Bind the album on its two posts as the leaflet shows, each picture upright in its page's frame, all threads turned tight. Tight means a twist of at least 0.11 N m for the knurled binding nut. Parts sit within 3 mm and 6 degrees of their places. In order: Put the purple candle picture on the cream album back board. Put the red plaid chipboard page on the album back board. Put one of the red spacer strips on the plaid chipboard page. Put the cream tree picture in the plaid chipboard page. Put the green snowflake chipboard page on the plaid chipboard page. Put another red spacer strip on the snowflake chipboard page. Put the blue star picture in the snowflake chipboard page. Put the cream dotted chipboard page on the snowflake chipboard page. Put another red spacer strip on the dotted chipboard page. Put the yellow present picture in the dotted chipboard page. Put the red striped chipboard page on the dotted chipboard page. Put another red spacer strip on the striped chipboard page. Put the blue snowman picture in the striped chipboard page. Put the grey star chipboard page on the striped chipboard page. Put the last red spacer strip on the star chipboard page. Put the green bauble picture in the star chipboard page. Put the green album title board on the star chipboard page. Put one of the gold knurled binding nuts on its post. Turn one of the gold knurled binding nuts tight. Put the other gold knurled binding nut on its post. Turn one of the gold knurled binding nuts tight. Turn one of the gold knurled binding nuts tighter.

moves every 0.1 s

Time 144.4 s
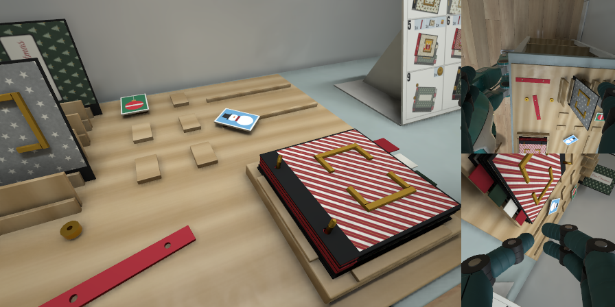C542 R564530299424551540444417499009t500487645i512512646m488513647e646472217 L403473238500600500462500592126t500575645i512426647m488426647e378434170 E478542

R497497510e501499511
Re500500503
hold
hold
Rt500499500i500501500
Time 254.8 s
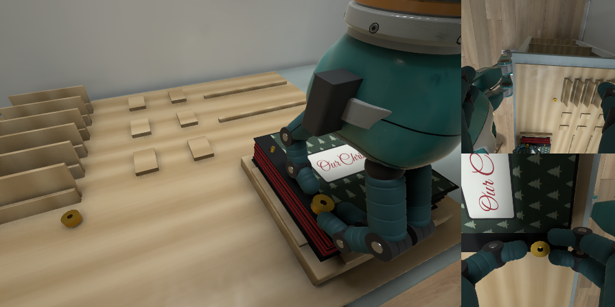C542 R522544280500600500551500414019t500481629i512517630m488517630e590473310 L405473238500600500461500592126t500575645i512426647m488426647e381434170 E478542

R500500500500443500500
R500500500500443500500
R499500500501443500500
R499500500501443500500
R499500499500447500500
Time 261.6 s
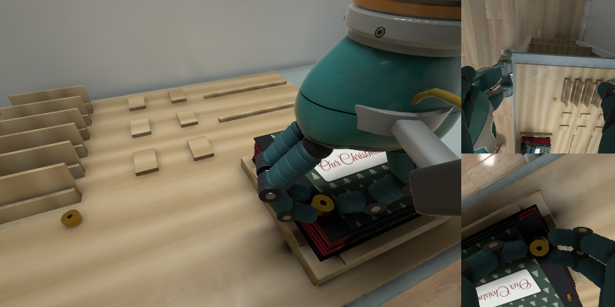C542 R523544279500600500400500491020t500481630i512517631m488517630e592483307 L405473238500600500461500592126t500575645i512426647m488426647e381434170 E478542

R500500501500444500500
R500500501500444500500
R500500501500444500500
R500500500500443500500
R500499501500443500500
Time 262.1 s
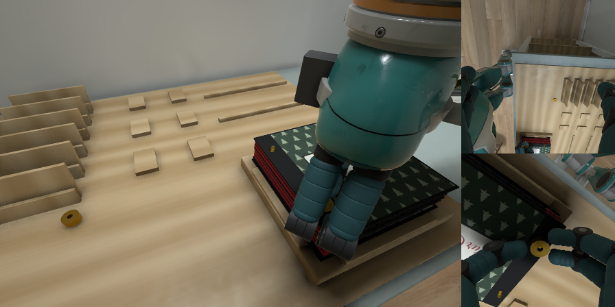C542 R523544280500600500459500409020t500481630i512517631m488517630e592478308 L405473238500600500461500592126t500575645i512426647m488426647e381434170 E478542

R500499501500444500500
R500500500500444500500
R499500500500443501500e496487503
R499500500501443501500
R499500500501444500500
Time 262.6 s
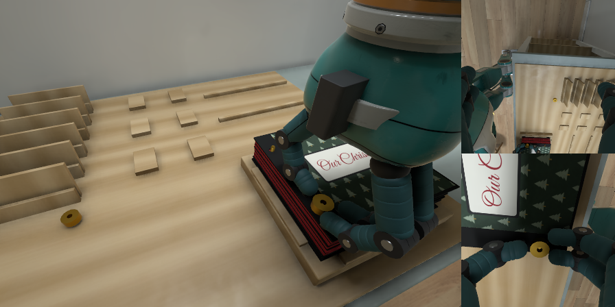C542 R522544280499600500560500420020t500481630i512517631m488517630e590471310 L405473238500600500461500592126t500575645i512426647m488426647e381434170 E478542

R500500500500444500500
R499500500500443500500
R500501500501443500500
R499501500501448500500
R499500500500467500500
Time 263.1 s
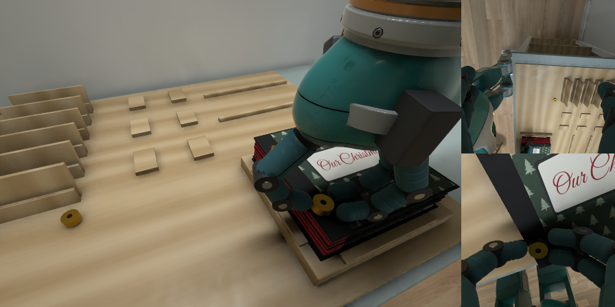C542 R522544280500600500599500510020t500481630i512517631m488517630e588467311 L405473238500600500461500592126t500575645i512426647m488426647e381434170 E478542

R500500500
hold
hold
Rt500505500i500496500m500496500
Ri500495500m500495500
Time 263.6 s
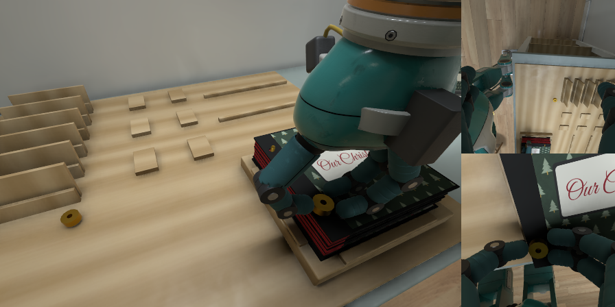C542 R522544280500600500598500520016t500483630i512516631m488516630e588466311 L405473238500600500461500592126t500575645i512426647m488426647e381434170 E478542

Rt500505500i500495500
Rt500499499i500495500m500495500
R501500500500501500500i500495500m500501500
R500500500500502500500i500495500m500501500
R500500500500504500500i500495500
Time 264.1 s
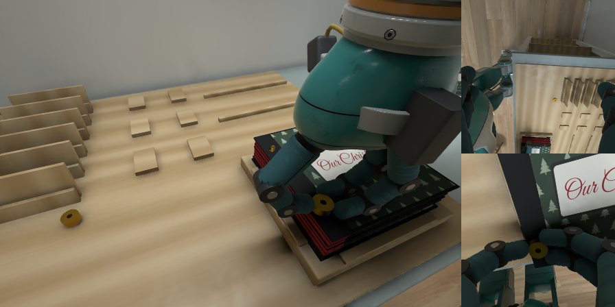C542 R522544280500600500598500518012t500483629i512509631m488514631e588466311 L405473238500600500461500592126t500575645i512426647m488426647e381434170 E478542

R500500500500507500500t500503499i500499499m500498499
R500500499500514500500t500507497i500497497m500494497
R500500499500522500500t500507497i500496497m500493497
R500500500500536500500t500507497
R500499500500547500500t500507496i500495497m500493497
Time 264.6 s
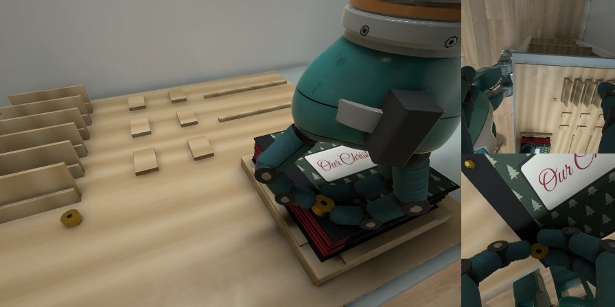C542 R522544280500600500596500473008t500486629i512507630m488513630e588468311 L405473238500600500461500592126t500575645i512426647m488426647e381434170 E478542

R500499500500540500500t500508495i500494496m500492496
R500500500500527500500t500509495i500493496m500491496
R500500500500520500500t500508496i500494497
R500499500500519500500t500509496m500490496
R500499500500518500500
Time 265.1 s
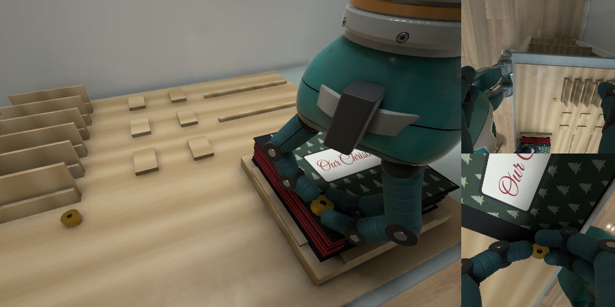C542 R522544280500600500572500431006t500487629i512505629m488513631e589471310 L405473238500600500461500592126t500575645i512426647m488426647e381434170 E478542

R500500500500518500500i500495498
R500500500500519500500
R501500500500519500500
R500500500500518500500
R500500500500518500500
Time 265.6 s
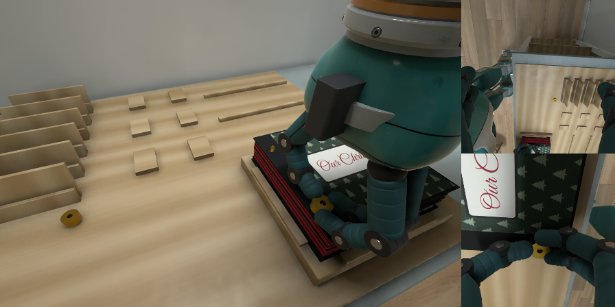C542 R522544280500600500544500410005t500487629i512505629m488513631e590473310 L405473238500600500461500592126t500575645i512426647m488426647e381434170 E478542

R500500500500519500500
R500500500500521500500
R500500500500534500500e502502498
R500500500500548500500i500496498m500489494
R500500500500555500500
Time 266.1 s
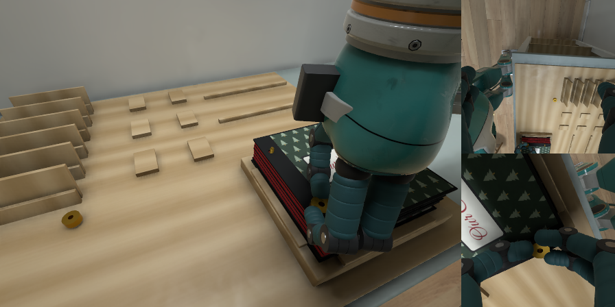C542 R521544279500600500480500402005t500487629i512505630m488513631e589475308 L403473239500600500462500593126t500575645i512426647m488426647e378433171 E478542

R500501500499557500500t500510494i500495498m500488494
R500500500499557500500t500511493i500494497m500487493
R500500500500556500500t500512492i500493496m500486492
R500500501500556500500
R500500501500557500500t500513492i500492496m500485492
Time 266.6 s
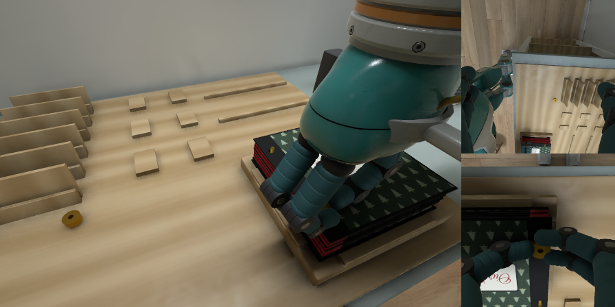C542 R523545279499600499405499468004t500488628i512505630m488513631e593482307 L405473238500600500461500592126t500575645i512426647m488426647e381434170 E478542

R499500501500557500500
R499500501500557500500e500509498
R500500502500557500500
R500500502499557500500
R500500502499557500500
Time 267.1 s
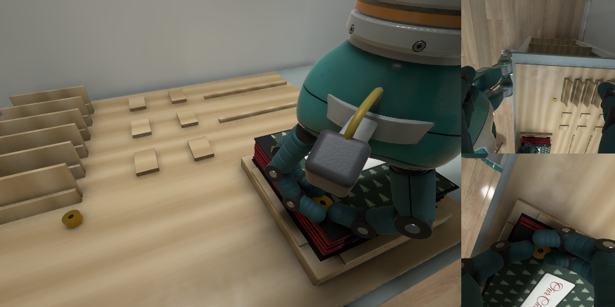C542 R522545279499600499426500567003t500488629i512503629m488512631e593488305 L405473238500600500461500592126t500575645i512426647m488426647e381434170 E478542

R500500502500554499500i500495497
R500500503500541499500
R501500503500528500500
R501500502500521500500
R502500502500519500500
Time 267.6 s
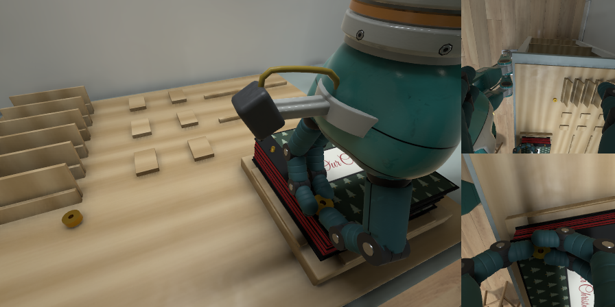C542 R522545279499600500479500598003t500487629i512502629m488513631e593493304 L405473238500600500461500592126t500575645i512426647m488426647e381434170 E478542

R502500503500519500500i500497499m500484491
R500500500500498500500
hold
hold
R501500501
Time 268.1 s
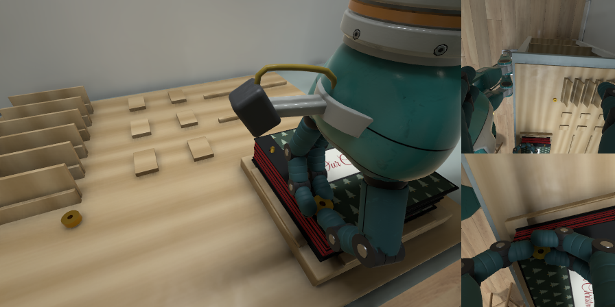C542 R522544279499600500481500598003t500487629i512501629m488513631e592494303 L405473238500600500461500592126t500575645i512426647m488426647e381434170 E478542

hold
Rt500511493i500498499m500486492
R501500501499499500500t500504498i500499500m500494498
R501499501499497499500t500499500i500501500m500500501
R501499501500495499500t500498500i500502500m500502500
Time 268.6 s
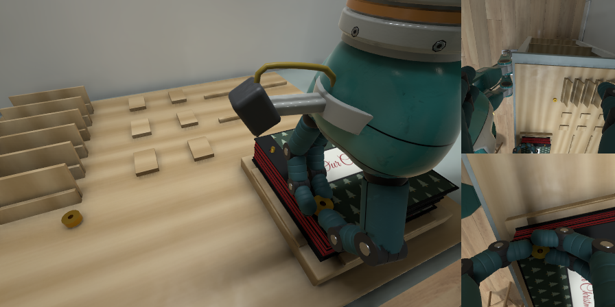C542 R522544279500600500478500598006t500485630i512502630m488514632e592494303 L405473238500600500461500592126t500575645i512426647m488426647e381434170 E478542

R501500500500493500500t500498499i500504499m500503499
R501500500500487500500t500497499i500505499m500504499
R501500500500478500500t500494499i500516500m500506499
R501500501500463500500t500496500i500517501
R502500501500450500500t500499501i500516501m500501500
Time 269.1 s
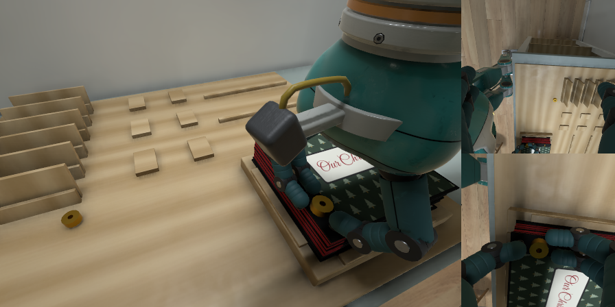C542 R522544279500600500438500578022t500480629i512517630m488521631e592491304 L405473238500600500461500592126t500575645i512426647m488426647e381434170 E478542

R501501500500444500500t500501501i500505501m500498500
R500501499500445500500i500499501m500497500
R500500500500464500500t500501500i500496501
R500500500500486500500t500503499i500500499m500499499
Rt500505497i500499498m500497498
